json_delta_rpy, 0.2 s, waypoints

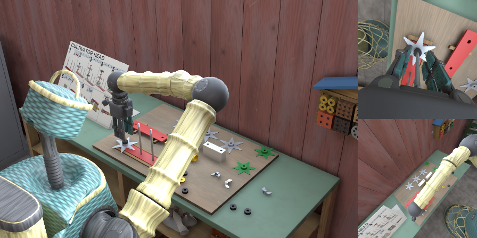R 571 235 90, -1 0 -100, 100 -9 -1, 36. Camera -588 -949 1194, 67 52 -54, 60 -80 -3

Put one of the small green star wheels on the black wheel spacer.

{"arm": {"position": {"x": 0.1, "y": -0.1, "z": 0.4}, "rotation": {"roll": 0.1, "pitch": -0.1, "yaw": 0.0}}}
